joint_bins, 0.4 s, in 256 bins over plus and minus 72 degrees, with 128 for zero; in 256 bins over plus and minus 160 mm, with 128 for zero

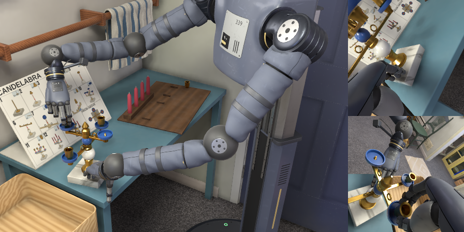R joints 49 29 -34 59 79 -85 -76, 604 -237 221, 0 -1 -100, 9 100 -1, 19, tips 15 30 124, 24 64 126, 6 64 125, -10 40 62, -21 39 56. L joints 33 0 -42 46 68 -48 -79, 533 -66 36, 11 -15 -98, -10 98 -16, 96, tips 15 12 123, 21 -106 124, 4 -107 125, -13 -107 122, -28 -104 102. Torso joints 848. Base. Camera 735 935 882, -36 -79 -49, -91 40 3

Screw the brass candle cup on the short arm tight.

103 134 139 171 84 156 225 11 128 128 128 128 128 128 128 128 128 128 129 125 127 129 126 128 128 128 128 128 128 128 255 128 128 128 128 128 128 128 128 128 128 128 128 128 128 128 128 128 128 128
